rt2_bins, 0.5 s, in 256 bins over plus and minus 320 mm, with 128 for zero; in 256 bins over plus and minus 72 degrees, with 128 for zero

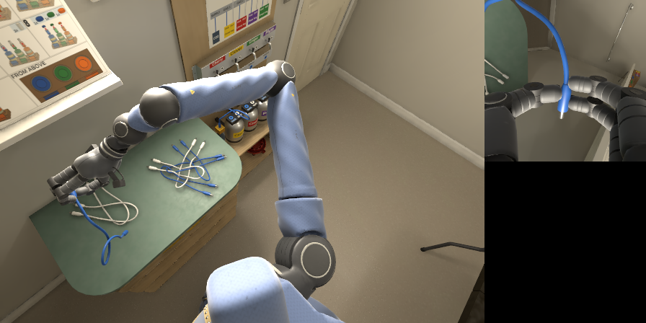R 616 124 1315, 15 81 -57, -13 59 80, 7, tips 0 -15 158, 15 13 160, -15 14 160. Base. Camera 155 -29 1950, 32 -36 -88, -69 -72 5

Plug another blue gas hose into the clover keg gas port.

0 131 119 150 143 144 117 255 128 128 128 128 128 128 128 128 128 128 128 128
